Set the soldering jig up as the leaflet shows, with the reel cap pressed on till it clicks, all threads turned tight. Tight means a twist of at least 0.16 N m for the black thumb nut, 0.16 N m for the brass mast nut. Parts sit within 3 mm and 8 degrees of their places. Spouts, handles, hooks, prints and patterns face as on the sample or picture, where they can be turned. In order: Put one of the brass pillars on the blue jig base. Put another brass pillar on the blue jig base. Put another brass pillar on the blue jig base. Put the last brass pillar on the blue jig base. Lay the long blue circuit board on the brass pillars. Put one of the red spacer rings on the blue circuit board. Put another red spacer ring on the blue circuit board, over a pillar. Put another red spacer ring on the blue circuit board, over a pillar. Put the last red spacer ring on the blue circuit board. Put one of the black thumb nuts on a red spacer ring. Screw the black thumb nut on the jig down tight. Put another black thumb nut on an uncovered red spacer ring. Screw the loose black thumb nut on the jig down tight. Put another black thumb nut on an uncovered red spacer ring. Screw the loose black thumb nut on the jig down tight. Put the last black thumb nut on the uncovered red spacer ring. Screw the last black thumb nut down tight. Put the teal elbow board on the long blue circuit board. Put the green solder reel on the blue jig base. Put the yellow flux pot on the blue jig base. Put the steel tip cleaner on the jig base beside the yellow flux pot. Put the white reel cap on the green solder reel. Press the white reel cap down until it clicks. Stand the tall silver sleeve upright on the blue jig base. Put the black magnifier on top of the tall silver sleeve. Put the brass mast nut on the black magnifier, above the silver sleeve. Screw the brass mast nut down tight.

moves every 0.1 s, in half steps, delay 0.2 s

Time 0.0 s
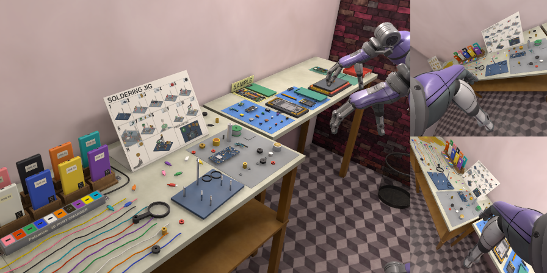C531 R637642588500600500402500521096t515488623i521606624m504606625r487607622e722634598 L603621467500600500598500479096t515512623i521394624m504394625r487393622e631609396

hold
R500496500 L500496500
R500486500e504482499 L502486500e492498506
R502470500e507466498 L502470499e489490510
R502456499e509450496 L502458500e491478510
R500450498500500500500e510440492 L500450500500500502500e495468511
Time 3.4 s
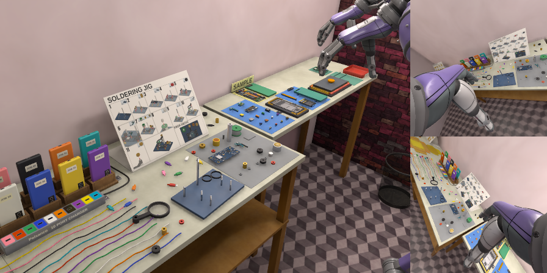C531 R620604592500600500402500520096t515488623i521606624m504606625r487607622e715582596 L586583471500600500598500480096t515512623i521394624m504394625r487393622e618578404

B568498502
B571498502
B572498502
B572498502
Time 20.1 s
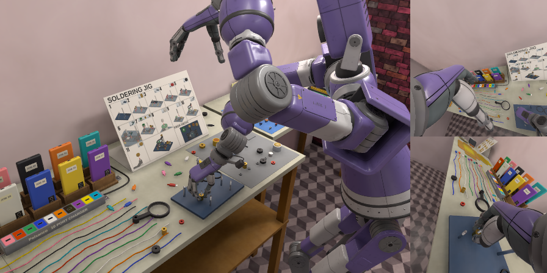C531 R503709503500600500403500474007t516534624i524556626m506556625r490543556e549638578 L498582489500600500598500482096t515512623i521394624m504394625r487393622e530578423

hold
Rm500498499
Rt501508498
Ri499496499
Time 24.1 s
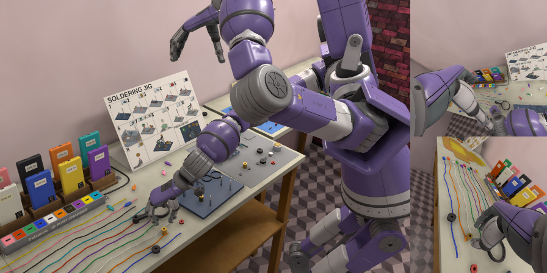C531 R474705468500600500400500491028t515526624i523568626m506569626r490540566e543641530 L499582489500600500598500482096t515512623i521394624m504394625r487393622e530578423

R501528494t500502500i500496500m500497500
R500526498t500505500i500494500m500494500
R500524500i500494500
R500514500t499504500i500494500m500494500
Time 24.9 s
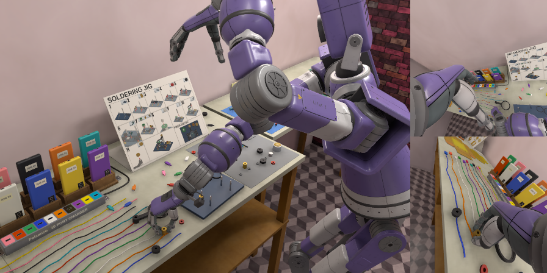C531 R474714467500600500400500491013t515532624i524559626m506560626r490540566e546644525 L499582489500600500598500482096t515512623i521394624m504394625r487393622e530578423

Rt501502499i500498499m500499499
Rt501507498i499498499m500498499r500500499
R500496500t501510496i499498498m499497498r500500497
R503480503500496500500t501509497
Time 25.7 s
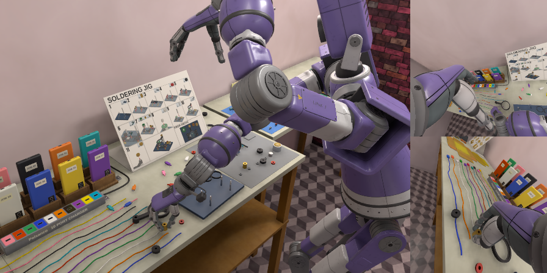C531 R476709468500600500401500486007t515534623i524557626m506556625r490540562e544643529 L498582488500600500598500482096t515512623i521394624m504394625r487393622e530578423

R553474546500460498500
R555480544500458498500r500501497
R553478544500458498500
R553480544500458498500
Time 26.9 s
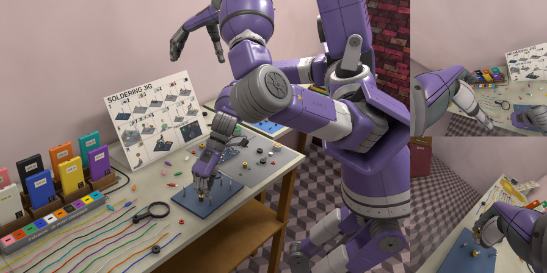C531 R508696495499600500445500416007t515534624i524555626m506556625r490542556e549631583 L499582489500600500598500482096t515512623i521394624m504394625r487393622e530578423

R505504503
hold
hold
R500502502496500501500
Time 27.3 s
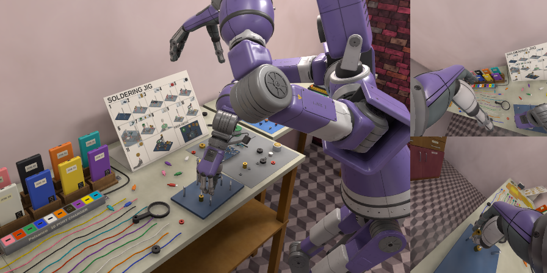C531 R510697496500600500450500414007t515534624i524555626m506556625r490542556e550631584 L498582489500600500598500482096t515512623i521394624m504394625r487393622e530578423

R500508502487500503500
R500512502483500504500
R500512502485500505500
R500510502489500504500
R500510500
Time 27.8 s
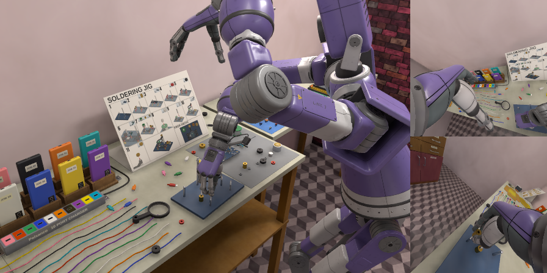C531 R510699496498600493450493414007t515534624i524555626m506556625r490542556e552633587 L498582489500600500598500482096t515512623i521394624m504394625r487393622e530578423

R500512500
R500512500
R500512500
R500510500
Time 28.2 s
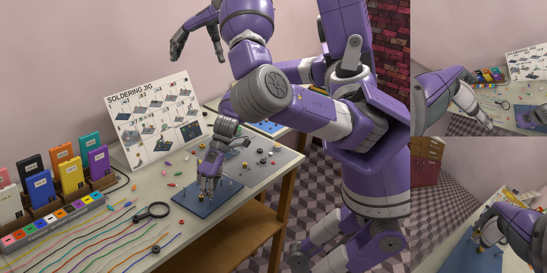C531 R510701496497599488450488414007t515534624i524555626m506556625r490542556e554636588 L499582489500600500598500482096t515512623i521394624m504394625r487393622e530578423

R500510500
R500512498
R500512498t500508498i498494497m500497499r500501500
R500512500
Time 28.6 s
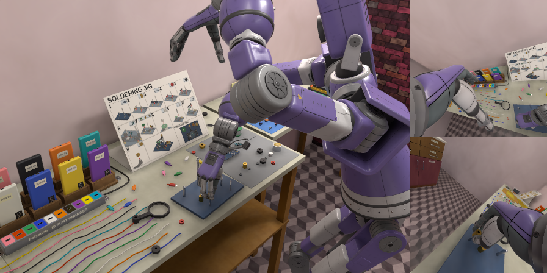C531 R510703496497599488450488414007t515534624i524555626m506556625r490542556e554637587 L499582489500600500598500482096t515512623i521394624m504394625r487393622e530578423

R500512500
R500500500
hold
hold
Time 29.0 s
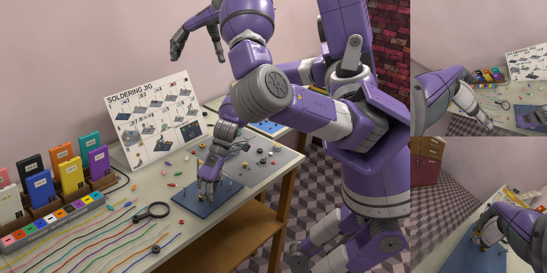C531 R510705496497599488450488414007t514534624i524555625m506556625r490543556e554638587 L499582489500600500598500482096t515512623i521394624m504394625r487393622e530578423

Ri499496499
hold
hold
hold
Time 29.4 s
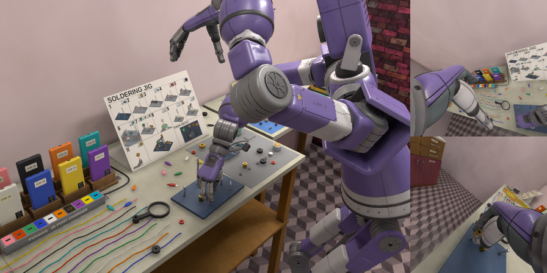C531 R510704496497599488450489414007t514533624i524555625m506556625r490543556e554638587 L498582489500600500598500482096t515512623i521394624m504394625r487393622e530578423

R500502500
R500506500
R500510500
R500512502
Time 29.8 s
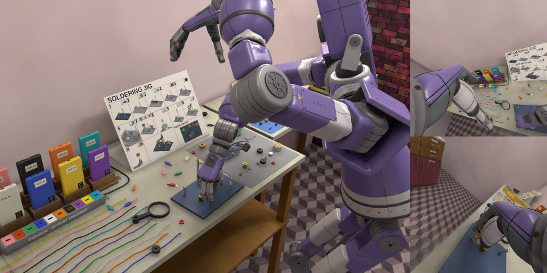C531 R510705496497599488450488414007t514534624i524555625m506556625r490543556e554638587 L499582489500600500598500482096t515512623i521394624m504394625r487393622e530578423

R500498500
R500496500
hold
hold
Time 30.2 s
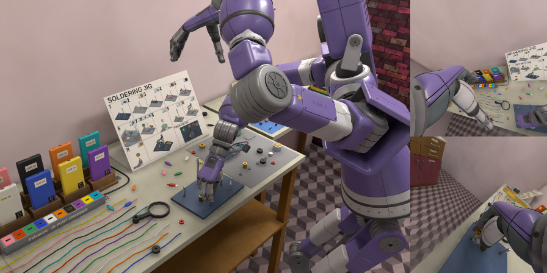C531 R510705496497599488450488414007t514534624i524555625m506556625r490543556e554639587 L498583489500600500598500482096t515512623i521394624m504394625r487393622e530578423

hold
Rt502508498i499494498
R500502500
R500506500
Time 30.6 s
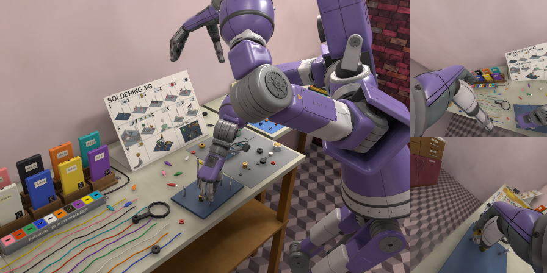C531 R510705496497599488450488414007t514534624i524555625m506556625r490543556e554638587 L499582489500600500598500482096t515512623i521394624m504394625r487393622e530578423

R500508500
R500510500
R500514500
R500498500
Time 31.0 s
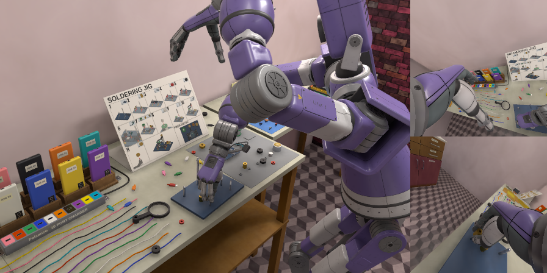C531 R510706496497599488450488414007t514534624i524555625m506556625r490543556e554639587 L499582489500600500598500482096t515512623i521394624m504394625r487393622e530578423

R500494500
hold
hold
hold
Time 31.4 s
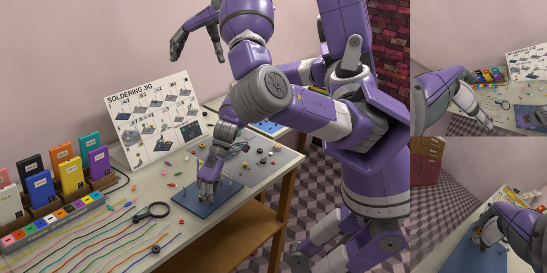C531 R510706496497599488450489414007t515533624i524555625m506556625r490543556e554639587 L498582489500600500598500482096t515512623i521394624m504394625r487393622e530578423

hold
R500492500
R500486500
R500480500
R500480500
R500482500
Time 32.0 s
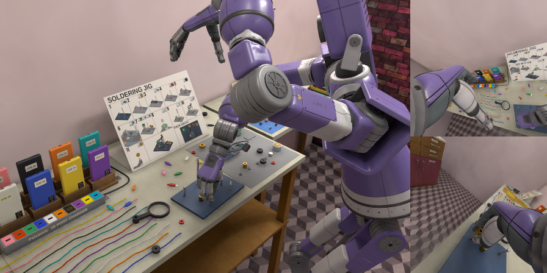C531 R510704496497599488450488414007t515533624i524555625m506556625r490543556e554638587 L498582489500600500598500482096t515512623i521394624m504394625r487393622e530578423

R500482500
R500482500
R500482502
hold
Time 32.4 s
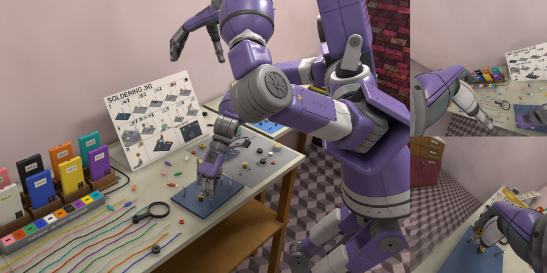C531 R510700496497599488450488414007t515533624i524555625m506556625r490543556e554636588 L499582489500600500598500482096t515512623i521394624m504394625r487393622e530578423

R500496500
hold
hold
R500502500500500498500
R498508500502500499500
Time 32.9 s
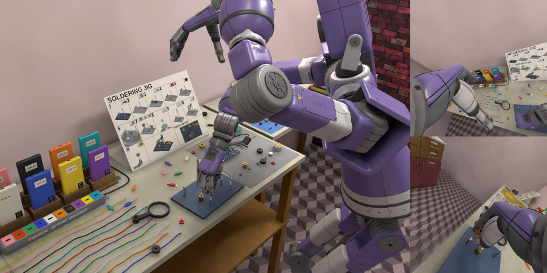C531 R510698496497599488450488414007t515533624i524555625m506556625r490543556e554635588 L498582489500600500598500482096t515512623i521394624m504394625r487393622e530578423

R499510498504500499500
R500512498507500498500
R500512498507500498500
R499510498506500499500
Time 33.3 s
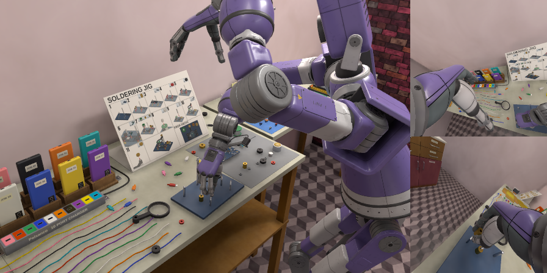C531 R510699496498599490450490414007t515533624i524555625m506556625r490543556e553636587 L498582489500600500598500482096t515512623i521394624m504394625r487393622e530578423

R499510498504500499500
R500512500
R500512500
R500510500
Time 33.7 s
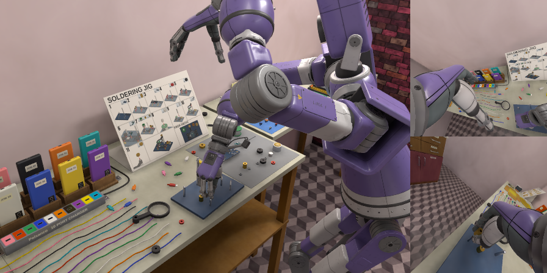C531 R510702496499600494450495414007t515533624i524555625m506556625r490543556e552636585 L499582489500600500598500482096t515512623i521394624m504394625r487393622e530578423

R500500500
hold
Rt502509497i498496498
hold
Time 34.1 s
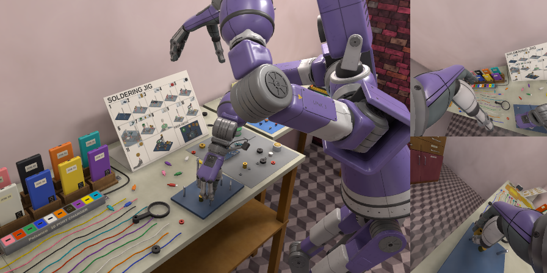C531 R510703496499600494450495414007t515533624i524555625m506556625r490543556e552637585 L499582489500600500598500482096t515512623i521394624m504394625r487393622e530578423

hold
hold
hold
R500502500
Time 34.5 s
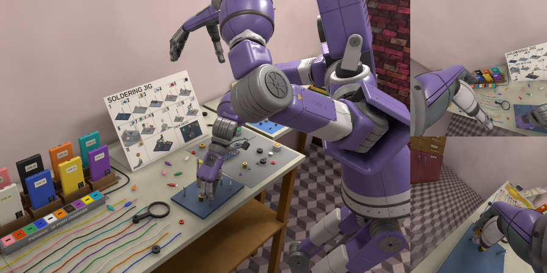C531 R510703496499600494450495414007t515534624i523555625m506556625r490543556e552637585 L499582489500600500598500482096t515512623i521394624m504394625r487393622e530578423

R500504500
R500508500
R500510500
R500512500
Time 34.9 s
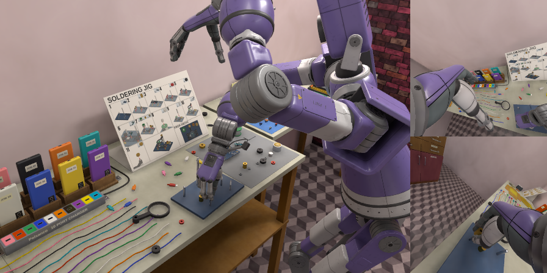C531 R510703496499600494450495414007t515534624i523556625m506556625r490543556e552637585 L499582489500600500598500482096t515512623i521394624m504394625r487393622e530578423

R500512500
R500512500
R500512500
R500512500
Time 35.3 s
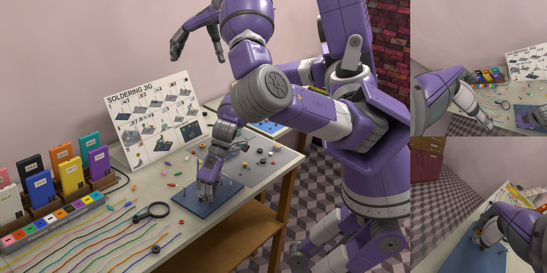C531 R510705496499600494450495414007t515534624i523556625m506556625r490543556e553638585 L499582489500600500598500482096t515512623i521394624m504394625r487393622e530578423

R500512500t500509498
R500512500
R500512500
R500512500
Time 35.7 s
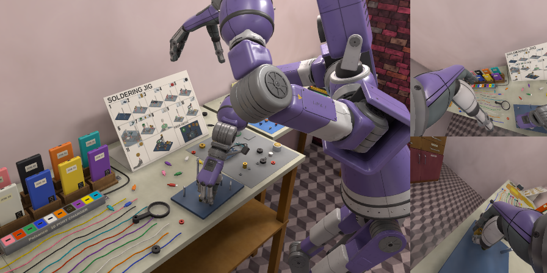C531 R510708496499600494450495414007t515534624i523556625m506556625r490543556e553639584 L499582489500600500598500482096t515512623i521394624m504394625r487393622e530578423

R500512500
R500510500
hold
hold
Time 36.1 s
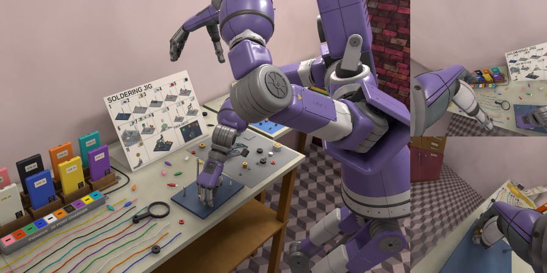C531 R510710496499600494450495414007t515534624i523556625m506556625r490543556e553641584 L499582489500600500598500482096t515512623i521394624m504394625r487393622e530578423

Rt500508498i499495499
Rt500504499i500498500m500499500
Rt500499500i500500499m500501500
Ri500501500
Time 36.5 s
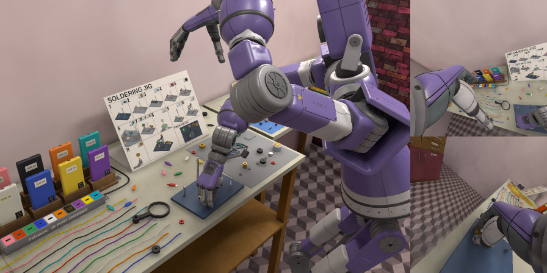C531 R510711496499600494450495414007t515534624i523556625m506556625r490543556e553641584 L499582489500600500598500482096t515512623i521394624m504394625r487393622e530578423

Rt500498500i500502500m500502500
Rt500498500i500503500m500502500
Rt500497500i500504500m500504500
Rt501493500i500509500m500509500r500498504
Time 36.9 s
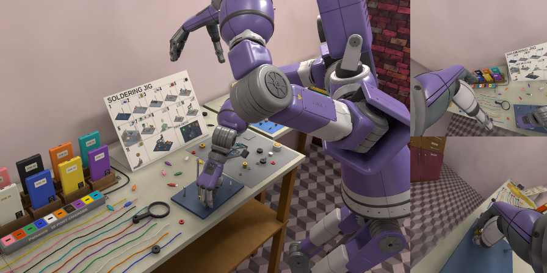C531 R510711496499600494450495414011t514531624i524557626m506558625r490543556e553641584 L499582489500600500598500482096t515512623i521394624m504394625r487393622e530578423

Rt501495500i500509500m500509500r500497506
Rr500498508
hold
Rr500500504
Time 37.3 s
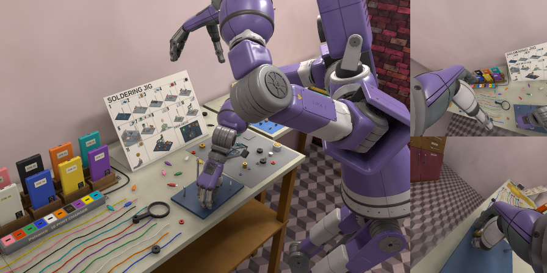C531 R510711496499600494450495414026t515526624i524566625m506567625r490541560e553641584 L499582489500600500598500482096t515512623i521394624m504394625r487393622e530578423

hold
hold
R500498500r500500501
R500486500
R500466500
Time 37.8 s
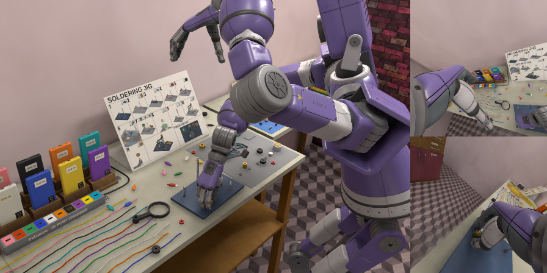C531 R510711496499600494450495414028t515525624i524568625m506568625r490540565e553641584 L499582489500600500598500482096t515512623i521394624m504394625r487393622e530578423

R506442510500504500500
R517424525500510500500
R529428550500518500500e531466559
R541444578502524500500e552470576
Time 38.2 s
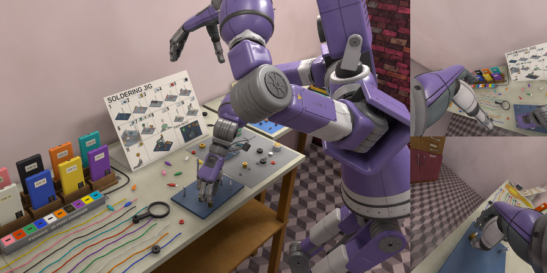C531 R511703497499600494448495415028t515525624i524568625m506568625r490540566e553638586 L498582488500600500598500482096t515512623i521394624m504394625r487393622e530578423

R547462598502528499500
R543476605500528498500
R536482607500530498500
R533486613502530499500
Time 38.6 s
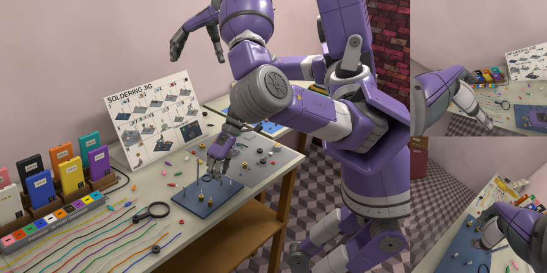C531 R519692514498600495434495425028t515525624i524568625m506568625r490540566e563632600 L499582489500600500598500482096t515512623i521394624m504394625r487393622e530578423

R527488611502530499500
R522490612502530499500e593462549
R516492613500530498500
R512494614500530498500
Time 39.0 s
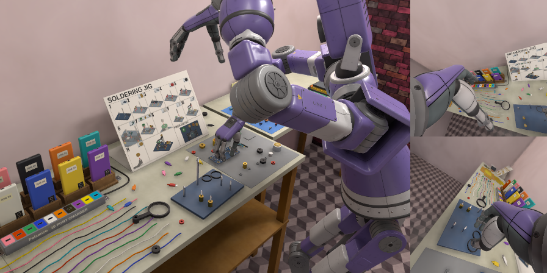C531 R526689537497600496419496441028t515525624i524568625m506568625r490540566e583628614 L499582489500600501598500482096t515512623i521394624m504394625r487393622e530578423

R507498615502528499500
R503498618502530499500
R499498615502530499500
R494500618502530499500
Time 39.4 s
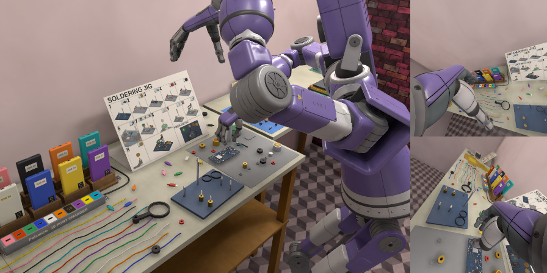C531 R528687563498600498408497461028t515525624i524568625m506568625r490540566e605619622 L499582489500600500598500482096t515512623i521394624m504394625r487393622e530578423

R491502615500530498500
R489504617500530498500
R483504615502530500500
R479506612502530500500
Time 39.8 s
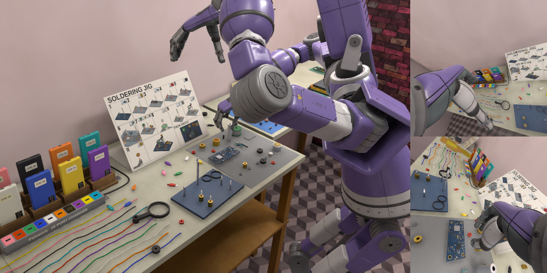C531 R527688585498600499402498480028t515525624i524568625m506568625r490540566e614616622 L499582489500600500598500482096t515512623i521394624m504394625r487393622e530578423

R475508613500530498500
R471508614500530498500
R467510611502530500500
R464512609502530500500
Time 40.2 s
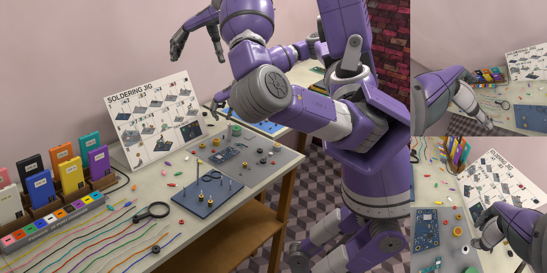C531 R522689608499600499400499501028t515525624i524568625m506568625r490540566e616615622 L499582489500600500598500482096t515512623i521394624m504394625r487393622e530578423

R458514607502530499500e455512498
R454516604502530499500e446512495
R447518602502530500500e432516492
R444524598500530500500
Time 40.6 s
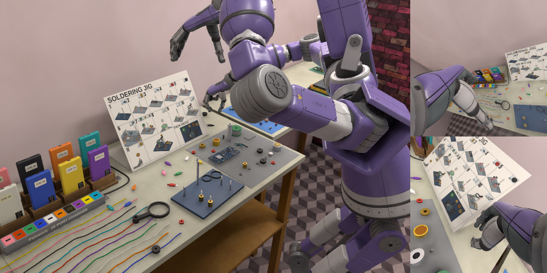C531 R515691631500600500402500522028t515525624i524568625m506568625r490540566e610617622 L499582489500600500598500482096t515512623i521394624m504394625r487393622e530578423

R441532593502530500500
R439540584502528500500
R448544562502522500500
R467544535502514500500
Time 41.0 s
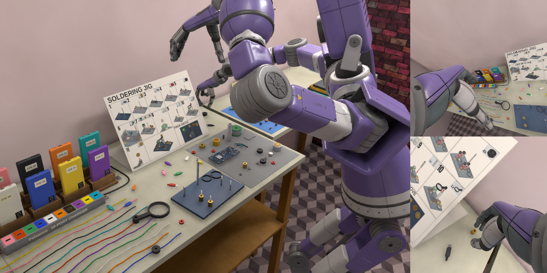C531 R503697651500600499409500542028t515525624i524568625m506568625r490540566e595622619 L499582489500600500598500482096t515512623i521394624m504394625r487393622e530578423

R484532515502508500500
R495516505
hold
hold
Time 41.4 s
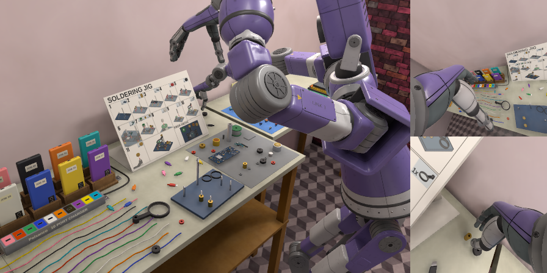C531 R497704657500600499414500550028t515525624i524568625m506568625r490540566e580630612 L498582489500600500598500482096t515512623i521394624m504394625r487393622e530578423

R499504498
R495514495502500499500
R494526490
R494532490
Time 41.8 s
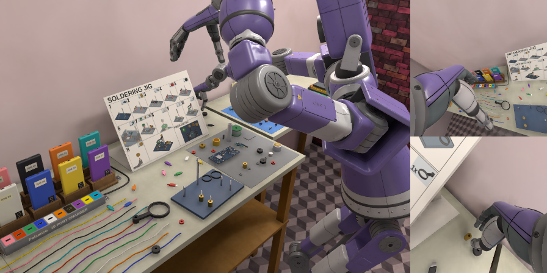C531 R497705657500600500414500550028t515525624i524568625m506568625r490540566e580630612 L499582489500600500598500482096t515512623i521394624m504394625r487393622e530578423

R497532495t500503500i500498500m500497500
R497530497t500505500i500495500m500495500
R498526500m500495500
R500516500t500504500i500495500m500495500
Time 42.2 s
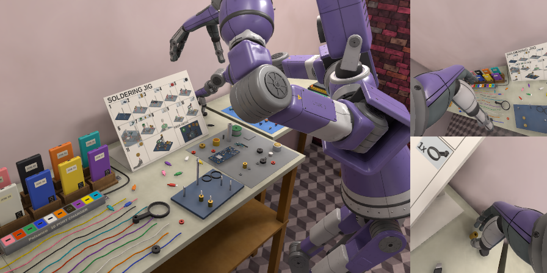C531 R496711656500600501414500551025t515527624i524567625m506567625r490540566e577633610 L498582489500600500598500482096t515512623i521394624m504394625r487393622e530578423

R500506500t500504500i500495500m500495500
Rt500504500i500495500m500495500
Rt500504500i500495500m500495500
Rt500504500i500495500m500495500
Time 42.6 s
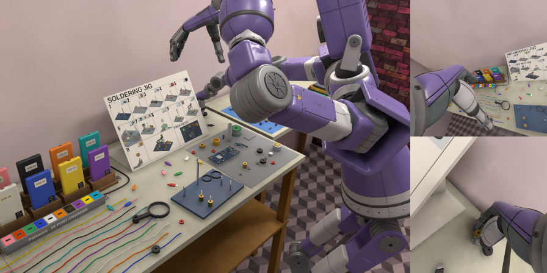C531 R496714656500600501414500550014t515532624i524561625m506560625r490540566e575636607 L499582489500600500598500482096t515512623i521394624m504394625r487393622e530578423

Rt500499500i500495500m500499500
Rt500504499i499499499m500498499
Rt500509497i499498499m500497498r500500498
Ri499499499r500500497
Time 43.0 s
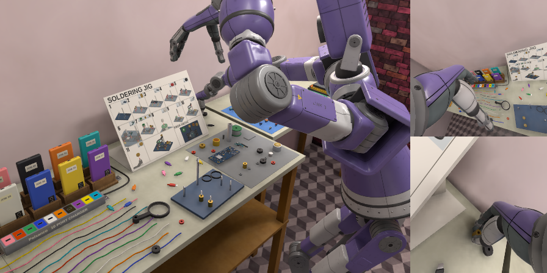C531 R496714656500600501414500550010t515532625i524556626m506557626r490540566e575636607 L499582489500600500598500482096t515512623i521394624m504394625r487393622e530578423

R500496500t500506498m500498499
R502480499r500500497
R508460494500498500500i499497499r500500497
R522448476500494500500
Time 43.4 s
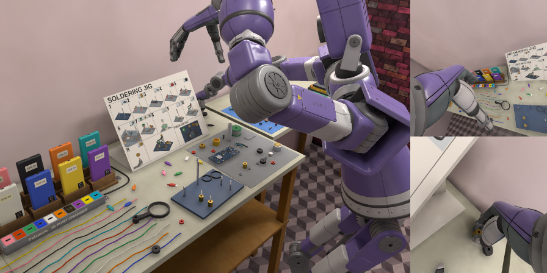C531 R496713656500600501414500550008t516535624i524558626m506557626r490540563e575636608 L498582489500600500598500482096t515512623i521394624m504394625r487393622e530578423

R539448456500492500500m500497499r500501497
R552452436498490500500t500506498m500496498e588442546
R558454419498488500500t500507498i500496498r500501497
R559460407498486500500
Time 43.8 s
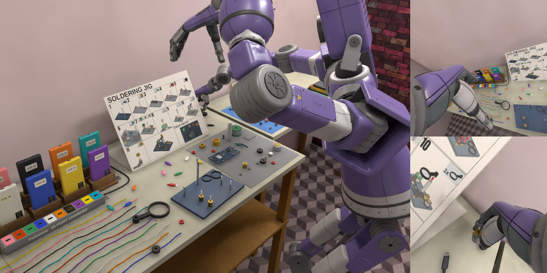C531 R502703650500600502412499547008t516534624i523558626m506557626r490541560e586628616 L498582489500600500598500482096t515512623i521394624m504394625r487393622e530578423

R555464400498486500500r500501498
R548470401498486500500i499497499
R545474398499484498500
R542478393499484498500
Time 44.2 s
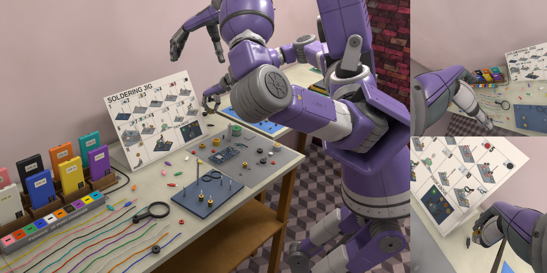C531 R514695628500600501407499537008t516534624i524557625m506557625r490542557e607618622 L499582489500600500598500482096t515512623i521394624m504394625r487393622e530578423

R537480390498486500500
R532484391498486500500
R529488388499486498500
R525490389500486498500
